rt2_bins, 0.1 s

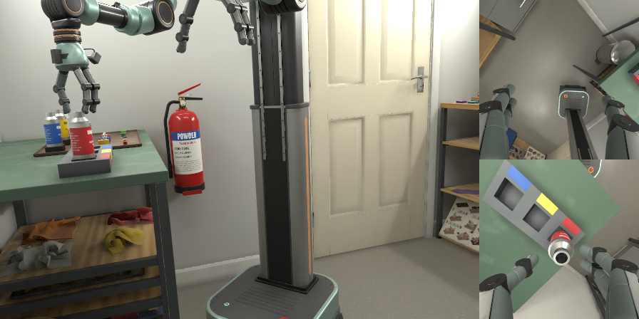R 615 -169 1022, 1 1 -100, -7 100 1, 62, tips 0 -40 146, 12 39 147, -12 40 147. L 595 233 1135, 0 0 -100, 0 -100 0, 126, tips 0 75 145, 12 -74 147, -12 -74 147. Base. Camera 1196 676 1058, -82 -54 -20, -54 84 -6

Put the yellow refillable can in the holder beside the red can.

0 121 115 134 129 128 129 125 128 128 128 128 128 128 128 128 128 128 128 128 128 128 128 0 128 128 128 128 128 128 128 128 128 128 128 128
